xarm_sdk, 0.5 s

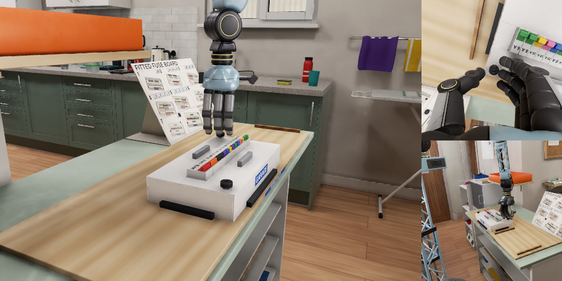R 487 -406 107, -1 -1 -100, 24 97 -1, 28, tips 0 -27 176, 30 24 178, 0 25 178, -30 24 178. Camera 584 564 352, -7 -96 -29, -100 7 2
arm.set_servo_cartesian([486.9, -406.1, 107.2, -179.2, -0.2, 165.9])
arm.set_gripper_position(156)
arm.move_thumb(0.0, -26.6, 176.3)
arm.move_index(30.3, 23.7, 177.8)
arm.move_middle(0.0, 24.6, 177.9)
arm.move_ring(-30.3, 23.8, 178.2)

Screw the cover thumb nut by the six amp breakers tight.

arm.set_servo_cartesian([488.4, -404.0, 107.1, -180.0, -0.3, 215.9])
arm.set_gripper_position(155)
arm.move_thumb(0.0, -26.7, 176.2)
arm.move_middle(0.0, 24.7, 177.8)
arm.move_ring(-30.3, 23.9, 178.1)
